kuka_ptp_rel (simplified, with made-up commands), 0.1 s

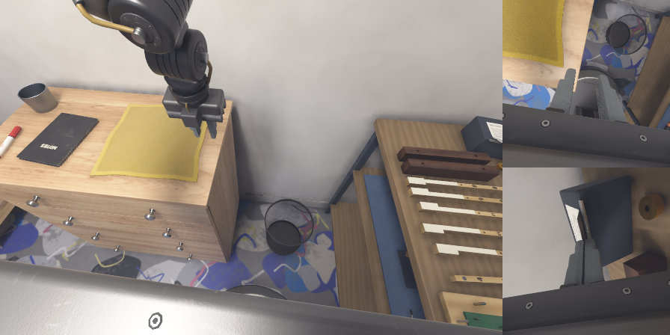R joints 70 69 -112 61 17 -2 14, 653 -713 88, 91 -15 -37, -37 6 -93, 0. L joints 126 20 -122 122 -59 10 7, 480 163 212, 16 0 -99, 0 -100 0, 28. Torso joints 736. Base. Head 7 55. Camera 122 9 601, 57 7 -82, 12 -99 0

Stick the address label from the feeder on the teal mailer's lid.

R: PTP_REL {A1 1.57, A2 1.61, A3 0.29, A4 2.53, A5 -1.47, A6 -0.60, A7 -1.08}
R: GRIP(0.3)
L: PTP_REL {A1 0.06, A2 0.05, A3 0.02, A4 0.14, A5 -0.01, A6 -0.03, A7 0.08}
